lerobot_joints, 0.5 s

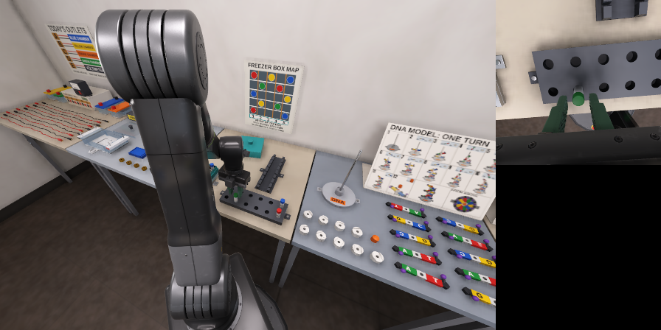R joints 23 24 112 0 44 27, 352 -193 872, 0 0 -100, -76 -65 0, 31. Torso joints 395. Base. Camera -94 -37 1443, 67 -32 -67, -43 -90 0
{"j1.pos": 22.7, "j2.pos": 23.7, "j3.pos": 112.0, "j4.pos": 0.1, "j5.pos": 44.0, "j6.pos": 27.0, "grip.pos": 28, "t1.pos": 394.7, "forward.pos": 0.0, "left.pos": 0.0, "turn_left.pos": 0.0}

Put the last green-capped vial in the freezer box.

{"j1.pos": 22.7, "j2.pos": 25.5, "j3.pos": 112.7, "j4.pos": 0.1, "j5.pos": 41.6, "j6.pos": 26.9, "grip.pos": 13, "t1.pos": 394.7, "forward.pos": 0.1, "left.pos": 0.0, "turn_left.pos": 0.0}
